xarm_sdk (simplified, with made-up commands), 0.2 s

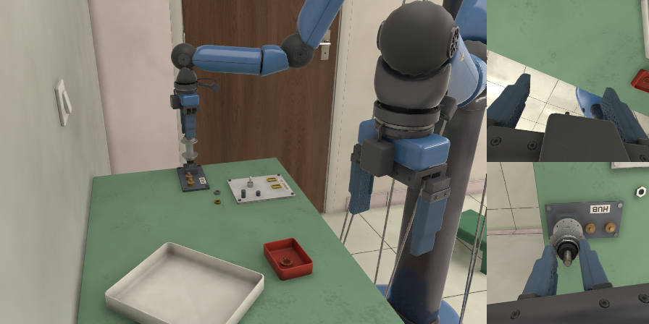R 512 -413 144, 0 0 -100, 11 99 0, 30. L 596 456 327, 0 0 -100, 0 -100 0, 94. Base. Camera 988 793 631, -44 -80 -42, -88 48 0
right.set_servo_cartesian([512.0, -412.9, 144.5, 179.9, 0.2, 173.4])
right.set_gripper_position(274)
left.set_servo_cartesian([596.0, 456.3, 327.0, -180.0, 0.0, 0.0])
left.set_gripper_position(850)
base.move(0.0, 0.0, 0.0)

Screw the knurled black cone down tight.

right.set_servo_cartesian([511.1, -413.0, 144.8, 179.9, 0.2, 199.7])
base.move(-0.1, -0.1, 0.0)
